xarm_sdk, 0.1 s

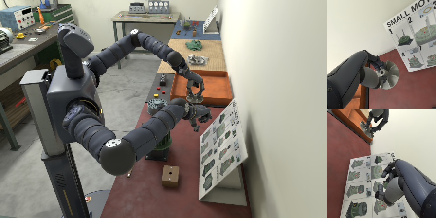R 542 -219 243, 35 0 -94, 65 72 24, 10, tips 17 29 106, 18 64 108, 7 43 74, -10 41 66, -22 39 60. L 600 43 244, 1 0 -100, -100 9 -1, 13, tips 14 -34 124, 24 -62 125, 5 -62 125, -10 -43 56, -22 -42 51. Base. Camera 215 -1022 873, 17 83 -54, 98 -21 -1
right.set_servo_cartesian([542.3, -219.1, 242.8, 165.4, 14.2, 134.2])
right.set_gripper_position(86)
right.move_thumb(17.1, 29.2, 106.1)
right.move_index(17.5, 64.4, 107.9)
right.move_middle(6.7, 43.3, 73.8)
right.move_ring(-9.8, 40.6, 65.8)
right.move_little(-21.6, 39.1, 59.8)
left.set_servo_cartesian([600.1, 42.8, 244.4, -179.3, 0.0, -95.1])
left.set_gripper_position(115)
left.move_thumb(14.2, -33.9, 123.5)
left.move_index(23.7, -61.9, 125.2)
left.move_middle(5.4, -61.7, 124.7)
left.move_ring(-10.0, -42.6, 55.5)
left.move_little(-22.0, -42.0, 50.6)
base.move(0.0, 0.0, 0.0)

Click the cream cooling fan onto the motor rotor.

right.set_servo_cartesian([542.4, -219.1, 242.8, 165.4, 14.2, 134.2])
right.move_thumb(16.7, 28.4, 106.6)
right.move_index(17.5, 64.2, 107.9)
right.move_middle(6.7, 43.5, 73.7)
right.move_ring(-9.9, 40.6, 65.9)
right.move_little(-21.2, 39.2, 59.3)
left.set_servo_cartesian([549.7, 20.8, 254.2, -179.8, -0.1, -95.2])
left.set_gripper_position(0)
left.move_thumb(17.2, -58.2, 113.5)
left.move_index(21.4, -47.8, 120.0)
left.move_middle(5.2, -50.9, 120.5)
left.move_ring(-10.5, -42.2, 55.8)
left.move_little(-21.6, -42.0, 50.5)
base.move(-0.1, 0.0, 0.0)
